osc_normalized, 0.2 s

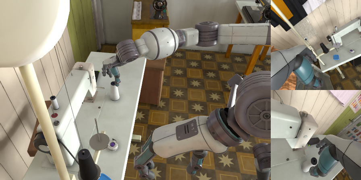R 987 -332 904, 0 0 -100, 57 -82 0, 76, tips 21 17 153, 30 128 154, 6 98 155. L 823 351 1200, -1 2 -100, -100 9 1, 70, tips 21 -13 153, 30 -103 154, 6 -103 154. Camera 915 603 1661, -4 -74 -67, -100 5 0

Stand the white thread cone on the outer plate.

[0.003, 0.002, -0.001, 0.000, 0.000, 0.000, -0.26, 0.001, -0.009, 0.000, 0.000, -0.013, 0.006, 0.000, -0.006, 0.000, 0.000, -0.001, 0.000, 0.000, 0.000, 0.000, -0.18, 0.000, 0.000, 0.000, 0.000, 0.000, 0.000, 0.000, 0.000, 0.000]
